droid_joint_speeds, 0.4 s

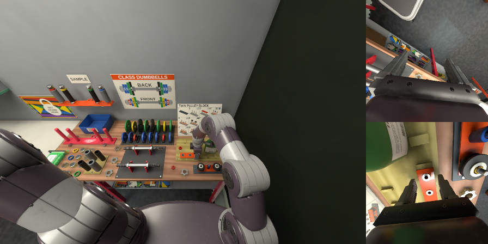R joints -13 40 30 81 0 29 -77, 476 -93 784, 0 0 -100, -100 0 0, 55. L joints 64 2 26 132 0 21 -39, 166 402 903, 0 -1 -100, -42 91 0, 94. Torso joints 661. Base. Camera 23 0 1541, 71 0 -70, 0 -100 0

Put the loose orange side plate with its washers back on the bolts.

[-0.20, 0.09, -0.04, -0.10, 0.00, 0.05, 0.20, 0.42, 0.00, 0.00, 0.00, 0.00, 0.00, 0.00, 0.00, 0.00, 0.000, 0.000, 0.000, 0.000]
